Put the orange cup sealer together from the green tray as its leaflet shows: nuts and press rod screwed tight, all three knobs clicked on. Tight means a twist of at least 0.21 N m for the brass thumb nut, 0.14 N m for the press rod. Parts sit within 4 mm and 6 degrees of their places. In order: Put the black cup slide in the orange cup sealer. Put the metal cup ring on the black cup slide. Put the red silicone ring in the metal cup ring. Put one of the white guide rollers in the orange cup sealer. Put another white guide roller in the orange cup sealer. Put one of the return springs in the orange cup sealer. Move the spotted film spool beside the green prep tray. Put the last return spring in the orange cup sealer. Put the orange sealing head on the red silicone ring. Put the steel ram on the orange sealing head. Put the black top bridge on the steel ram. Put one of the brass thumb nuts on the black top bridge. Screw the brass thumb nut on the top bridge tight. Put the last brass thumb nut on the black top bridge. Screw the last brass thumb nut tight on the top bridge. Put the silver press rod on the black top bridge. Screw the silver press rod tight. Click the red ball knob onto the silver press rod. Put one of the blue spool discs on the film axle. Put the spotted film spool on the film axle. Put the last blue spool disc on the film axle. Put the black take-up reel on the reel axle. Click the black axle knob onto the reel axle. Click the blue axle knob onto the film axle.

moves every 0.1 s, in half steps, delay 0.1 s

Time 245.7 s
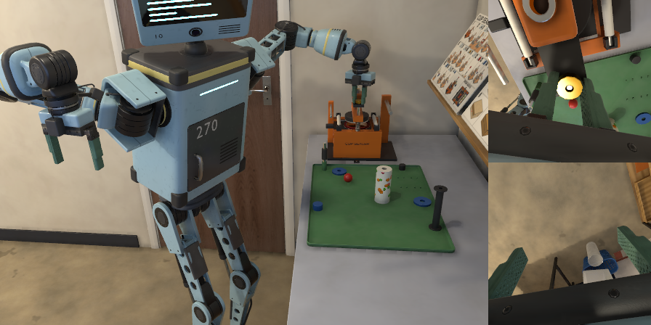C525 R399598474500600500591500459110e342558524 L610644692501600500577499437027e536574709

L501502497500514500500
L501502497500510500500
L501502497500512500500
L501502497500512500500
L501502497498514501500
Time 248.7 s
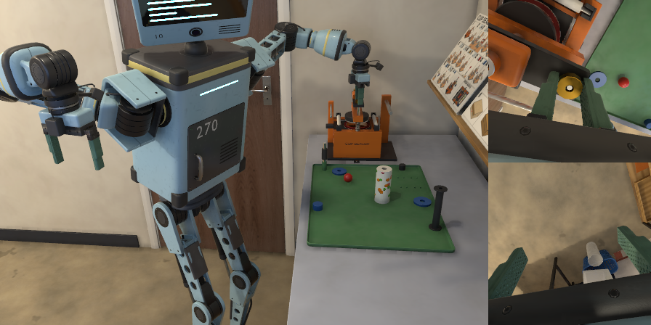C525 R399598474500600500591500459110e342558524 L610644692501600500505499400027e536575710

L502498499497512499500
L502498499497518499500
L502498499499514498500
hold
hold
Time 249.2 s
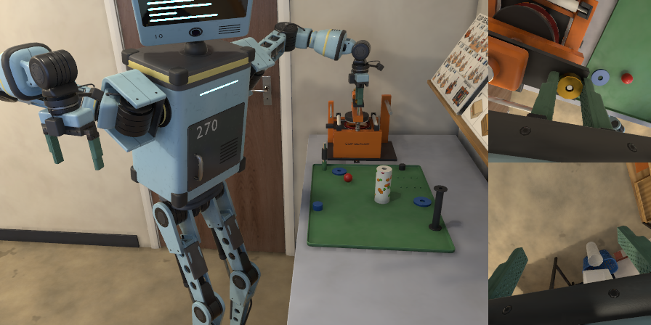C525 R399598474500600500591500459110e342558524 L610644692501600499497499400027e536575710

L502498499500500500512
L500498500500498500500
L500486500500496500500
L498470501
L494454497500496500500
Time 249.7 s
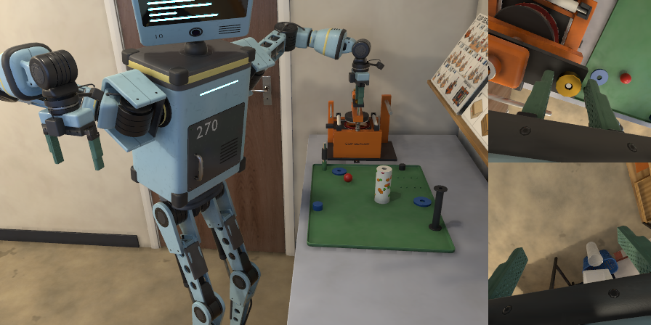C525 R399598474500600500591500459110e342558524 L610641692501600499499499400039e536575710

L486450491500492500500
L473466483500484500500
L463488477500476500500
L459506474501470502500
L460514476501466502500
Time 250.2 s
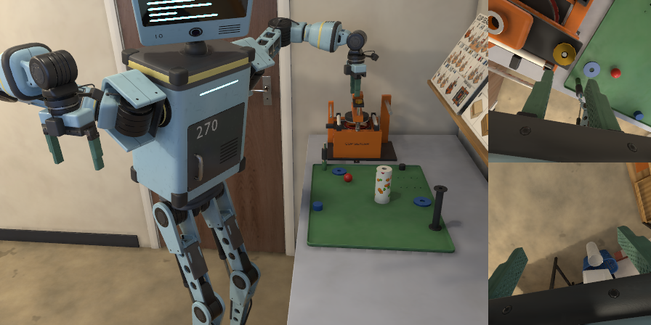C525 R399598474500600500591500459110e342558524 L604633688501600499513499401039e531570711

L463520477498464501500
L463522477498464501500
L465522476500464500500
L465522476501464502500
L465522476501466502500
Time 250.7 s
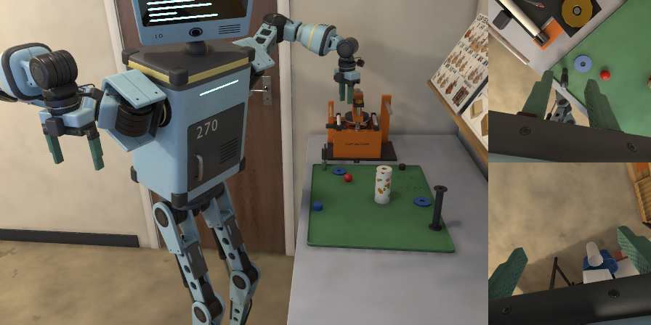C525 R399598474500600500591500459110e342558524 L593639681501600500546499411039e525566712

L466524477500466500500
L466526479500464500500
L466528479500464500500
L466528479500466500500
L468528478498466501500
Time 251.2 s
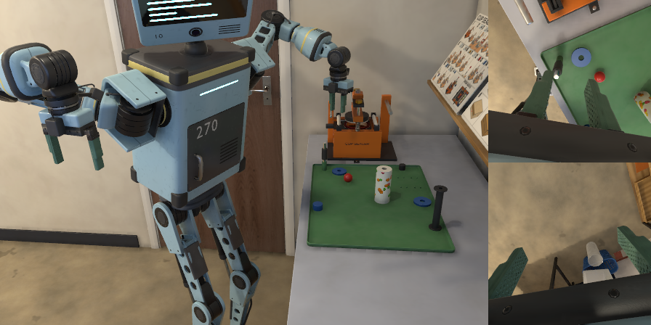C525 R399598474500600500591500459110e342558524 L584646675501600500573499431039e523563712

L469532480499464503500
L472534481501464502500
L475536482500466500500
L476538483500466500500
L476540485500464500500e512512501
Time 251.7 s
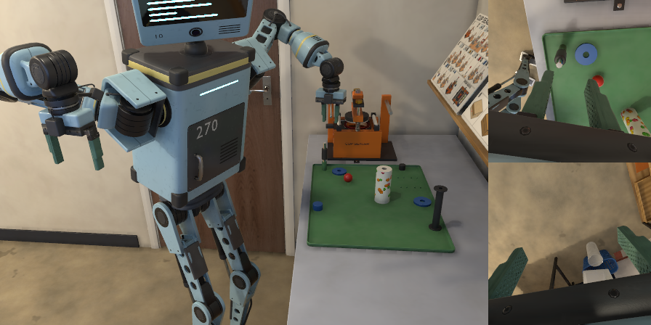C525 R399598474500600500591500459110e342558524 L576655670500600500591500459039e524562711

L480544488500466500500
L485554490500472500500
L487560493501480502500
L494548497500488500500
L497534499
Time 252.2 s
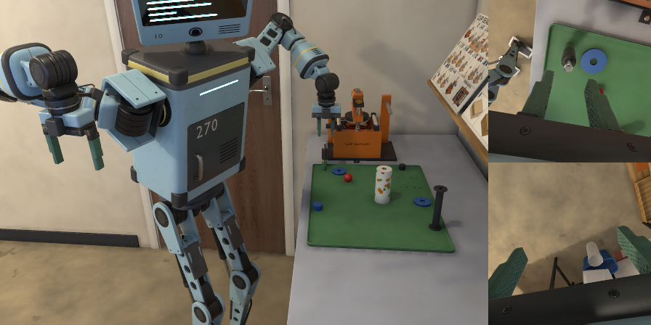C525 R399598474500600500591500459110e342558524 L572669667499600500599501483039e529566711

L500518500
hold
hold
hold
L499512503502502499500
L499530503
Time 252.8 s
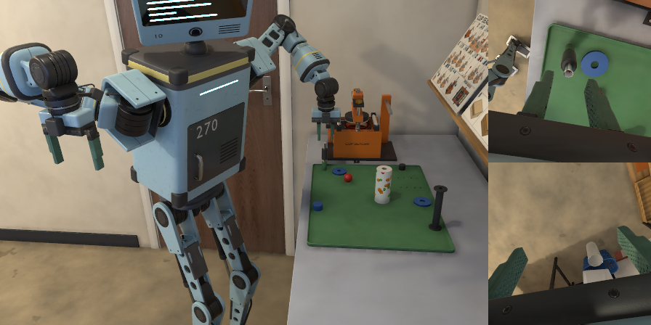C525 R399598474500600500591500459110e342558524 L572673667500600500599500484039e532568710

L499550503
L500562504
L500560504
L499550503
L498536501
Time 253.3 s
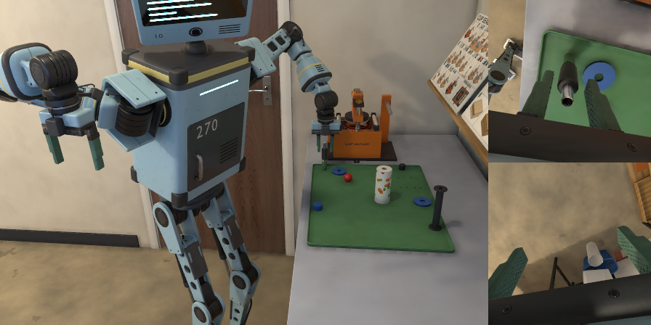C525 R399598474500600500591500459110e342558524 L572687668500600500599500484039e538575709

L500524500
L500512500
L500504500
hold
L500500500500500500473
hold
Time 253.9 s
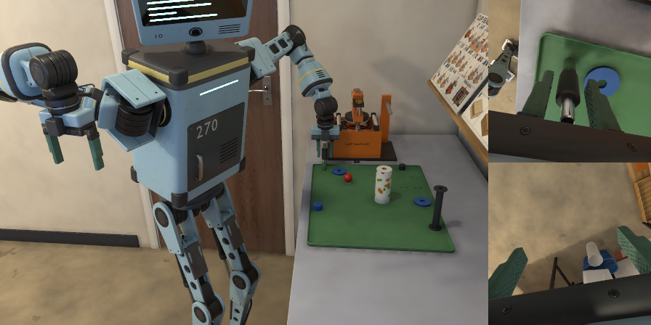C525 R399598474500600500591500459110e342558524 L572692668500600500599500484039e541578708

hold
hold
hold
hold
L500482500
L500464500
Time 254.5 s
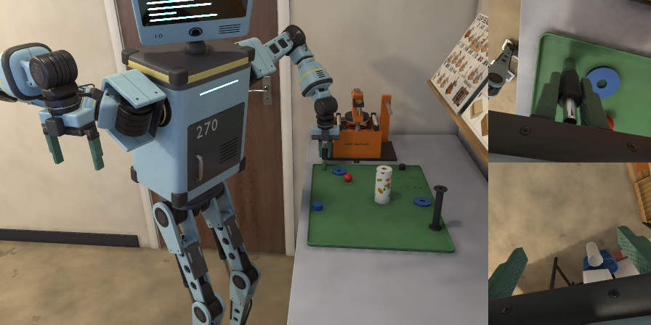C525 R399598474500600500591500459110e342558524 L572692668500600500599500484023e541578708

L500448500e472472510
L502436499
L505424504500496500500
L510418511500490500500
L518420518500478500500
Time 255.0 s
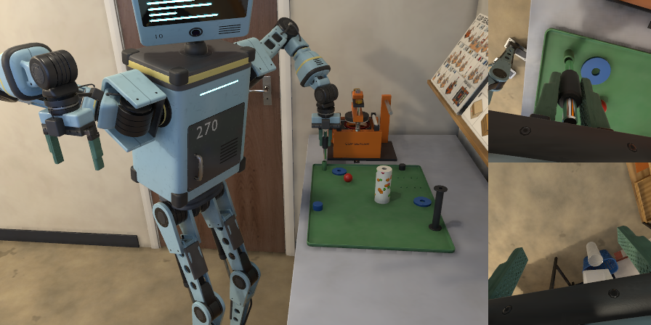C525 R399598474500600500591500459110e342558524 L572677668501600500599499485023e533570710

L526424527501468502500
L532430535501464502500e467482506
L537434540500464500500
L540438542500462500500
L542438541502462499500
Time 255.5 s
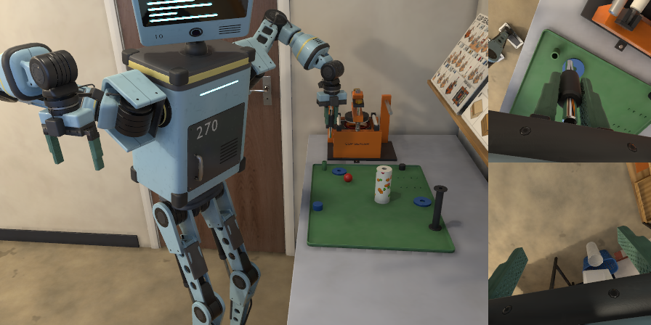C525 R399598474500600500591500459110e342558524 L579656676500600500599500513023e523562712

L542438541502464499500
L541438544502464499500
L540438542500462500500
L540440542500462500500
L540440542502464499500
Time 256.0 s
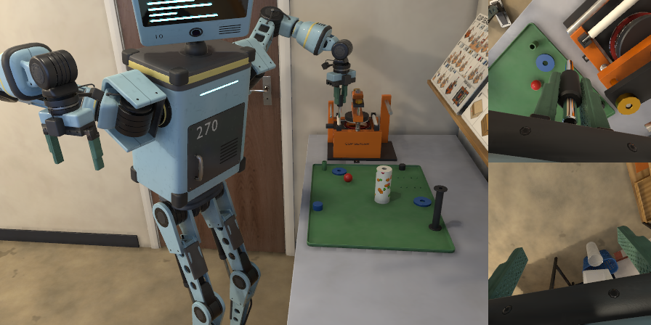C525 R399598474500600500591500459110e342558524 L591639688500600500588500547023e522559711

L540438542502464499500
L540438542502462499500
L541438544502462499500
L541438544502464499500
L540440542499464498500
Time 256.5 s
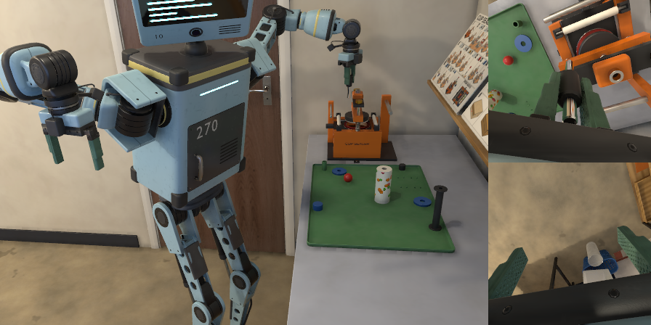C525 R399598474500600500591500459110e342558524 L602622699500600501566499575023e526558709

L540450542499468498500
L538464541502474499500
L530496532502482499500
L522524520502490499500
L511534512
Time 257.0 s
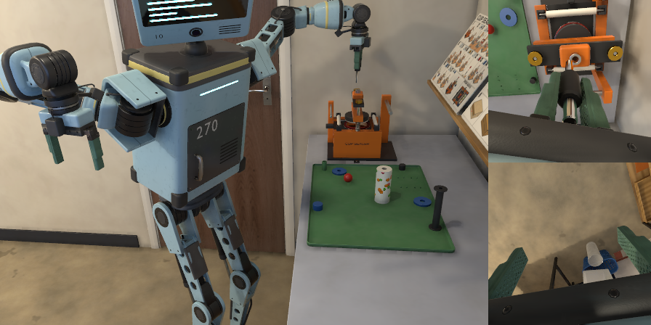C525 R399598474500600500591500459110e342558524 L612611710501600500544499590023e535560705

L502532504
L500518500500500500500
hold
hold
hold
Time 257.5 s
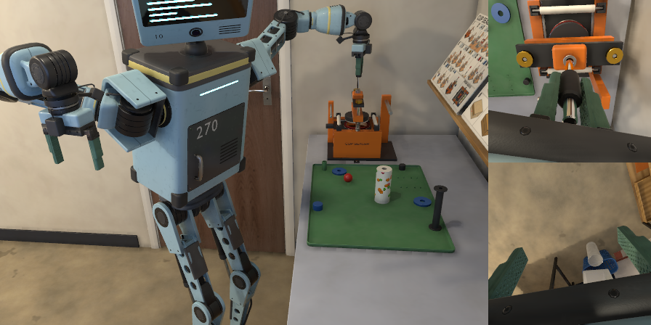C525 R399598474500600500591500459110e342558524 L613618711501600501542499591023e536563706

hold
L498500501
L498504501
L500506500
L500508500
L500508500
L500508500
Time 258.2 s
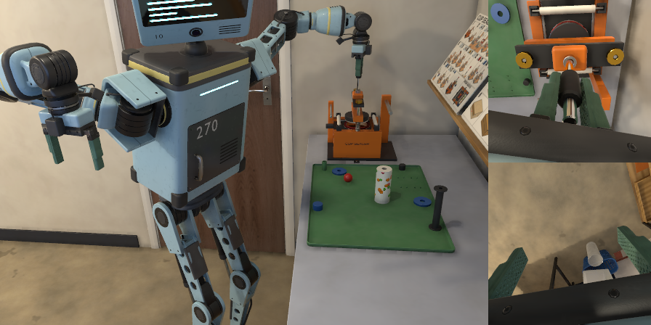C525 R399598474500600500591500459110e342558524 L613619712501600501542499591023e536563706

L500508500
L500510500
L500508500
L499506498
hold
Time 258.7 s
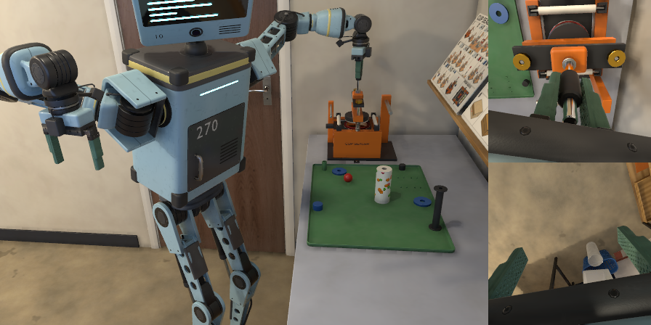C525 R399598474500600500591500459110e342558525 L613621712501600501542499591023e536564706

hold
L501506497498546501500
L501506497498592501500
L502506499498608501500e500512504
L502506499498610501500
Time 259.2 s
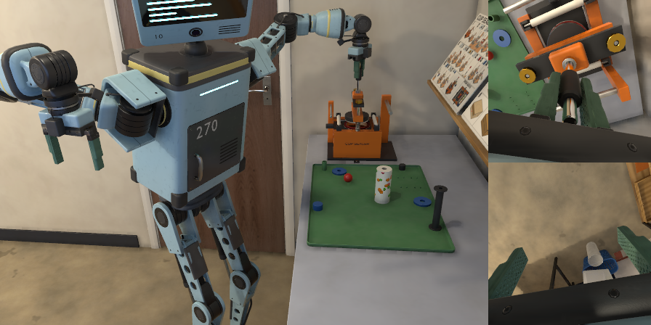C525 R399598474500600500591500459110e342558524 L613621712501600501576499565023e536565707

L502506499498610501500
L502506499499610503500
L502506499499610503500
L502506499499610503500
L504506498499610503500
